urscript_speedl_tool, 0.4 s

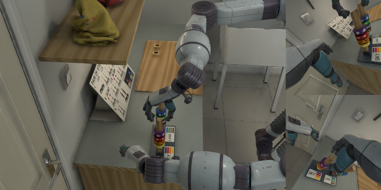R 35 957 913, 0 100 0, -98 0 18, 46, tips 21 25 153, 34 92 154, 9 91 155. L -71 1080 757, -15 97 20, 57 25 -78, 119, tips 22 14 152, 30 -130 154, 6 -130 154. Base. Camera 1225, -3 67 74, 100 4 0

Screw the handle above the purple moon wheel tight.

speedl(in_tool([-0.212, -0.050, -0.072, -0.01, 0.00, 0.00]), a=5) # right
rq_move(156) # right
set_thumb([0.000, 0.000, 0.000]) # right
set_index([0.000, 0.000, 0.000]) # right
set_middle([0.000, 0.000, 0.000]) # right
speedl(in_tool([0.000, 0.000, 0.000, 0.00, 0.00, 0.00]), a=5) # left
rq_move(0) # left
set_thumb([0.000, 0.000, 0.000]) # left
set_index([0.000, 0.000, 0.000]) # left
set_middle([0.000, 0.000, 0.000]) # left
set_base([0.000, 0.000, 0.000])
